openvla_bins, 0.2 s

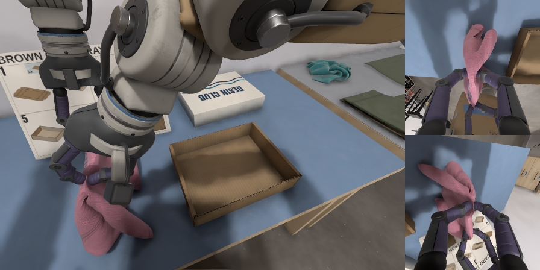R -174 65 265, -63 58 52, -74 -24 -63, 0, tips 0 -9 144, 0 7 145. L -217 -3 353, -7 83 55, 93 -14 34, 0, tips 0 10 144, 0 -7 143. Base. Head 0 45. Camera 1244, 0 -71 -71

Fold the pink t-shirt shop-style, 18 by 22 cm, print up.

129 127 129 128 128 128 0 128 128 128 128 128 128 129 128 129 128 128 128 0 128 128 128 128 128 128 122 146 128 128 128
